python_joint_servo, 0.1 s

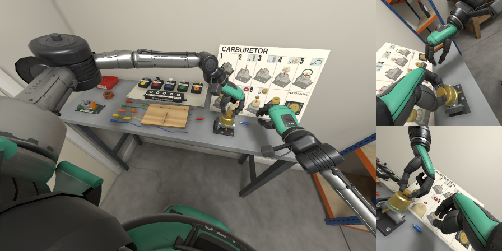R joints 15 44 -31 125 3 -33 40, 523 -96 106, 61 27 -75, 67 32 67, 8, tips 15 35 124, 21 58 125, 4 58 125, -12 59 122, -28 61 110. L joints 99 38 -101 96 103 -45 -18, 510 19 107, 1 -1 -100, -35 94 -1, 18, tips 16 -30 124, 24 -62 125, 6 -63 125, -10 -42 56, -22 -42 51. Torso joints 277. Base. Head 21 45. Camera 114 30 467, 59 26 -77, 36 -93 -3
right.servo_j([0.269, 0.774, -0.537, 2.174, 0.058, -0.567, 0.702])
right.gripper.move(0.008)
right.move_thumb(0.015, 0.035, 0.124)
right.move_index(0.021, 0.058, 0.125)
right.move_middle(0.004, 0.058, 0.125)
right.move_ring(-0.012, 0.059, 0.122)
right.move_little(-0.028, 0.061, 0.110)
left.servo_j([1.733, 0.670, -1.761, 1.670, 1.799, -0.782, -0.315])
left.gripper.move(0.018)
left.move_thumb(0.016, -0.030, 0.124)
left.move_index(0.024, -0.062, 0.125)
left.move_middle(0.006, -0.063, 0.125)
left.move_ring(-0.010, -0.042, 0.056)
left.move_little(-0.022, -0.042, 0.051)
torso.move(0.277)
base.move(0.000, 0.000, 0.000)
head.move(0.375, 0.790)

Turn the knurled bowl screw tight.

right.servo_j([0.266, 0.774, -0.536, 2.174, 0.057, -0.565, 0.702])
right.move_thumb(0.015, 0.036, 0.125)
left.servo_j([1.564, 0.591, -1.536, 1.463, 1.974, -1.072, -0.871])
left.gripper.move(0.003)
left.move_thumb(0.017, -0.045, 0.120)
left.move_index(0.023, -0.054, 0.123)
left.move_middle(0.006, -0.056, 0.122)
left.move_ring(-0.010, -0.044, 0.055)
left.move_little(-0.021, -0.041, 0.052)
